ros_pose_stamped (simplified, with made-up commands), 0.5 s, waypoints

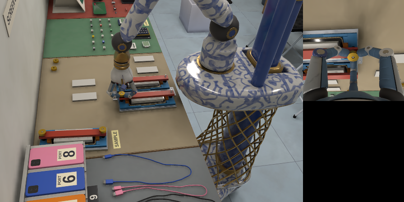R 462 43 45, 0 0 -100, 85 -53 0, 20, tips 0 -19 132, 16 8 131, -15 9 132. Base. Camera 584 1027 892, -19 -73 -66, -98 19 7
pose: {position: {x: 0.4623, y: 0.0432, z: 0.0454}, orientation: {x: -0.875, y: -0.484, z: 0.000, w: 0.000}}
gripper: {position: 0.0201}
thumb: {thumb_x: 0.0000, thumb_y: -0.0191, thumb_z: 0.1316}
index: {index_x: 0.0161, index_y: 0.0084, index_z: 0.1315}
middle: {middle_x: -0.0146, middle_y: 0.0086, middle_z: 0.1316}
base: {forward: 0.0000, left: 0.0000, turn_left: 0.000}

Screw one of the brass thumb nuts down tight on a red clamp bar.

pose: {position: {x: 0.4608, y: 0.0433, z: 0.0461}, orientation: {x: -0.996, y: 0.085, z: 0.000, w: 0.002}}
gripper: {position: 0.0053}
thumb: {thumb_x: 0.0000, thumb_y: -0.0130, thumb_z: 0.1284}
index: {index_x: 0.0069, index_y: 0.0034, index_z: 0.1255}
middle: {middle_x: -0.0072, middle_y: 0.0019, middle_z: 0.1256}
base: {forward: -0.0001, left: 0.0000, turn_left: 0.000}
